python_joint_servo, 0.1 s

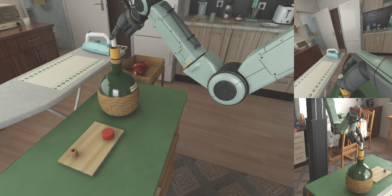R joints 16 32 98 -21 -77 79, 785 -248 387, 71 8 -70, 11 -99 0, 7, tips 20 36 149, 21 71 151, 8 54 76, -14 51 67. Torso joints 717. Camera 380 417 588, 30 -77 -56, -93 -36 1
arm.servo_j([0.274, 0.555, 1.702, -0.363, -1.336, 1.382])
arm.gripper.move(0.007)
arm.move_thumb(0.020, 0.036, 0.149)
arm.move_index(0.021, 0.071, 0.151)
arm.move_middle(0.008, 0.054, 0.076)
arm.move_ring(-0.014, 0.051, 0.067)
torso.move(0.717)

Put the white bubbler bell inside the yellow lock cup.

arm.servo_j([0.277, 0.551, 1.698, -0.356, -1.331, 1.402])
arm.gripper.move(0.000)
arm.move_thumb(0.021, 0.049, 0.146)
arm.move_index(0.023, 0.058, 0.147)
arm.move_middle(0.008, 0.053, 0.076)
arm.move_ring(-0.014, 0.051, 0.068)
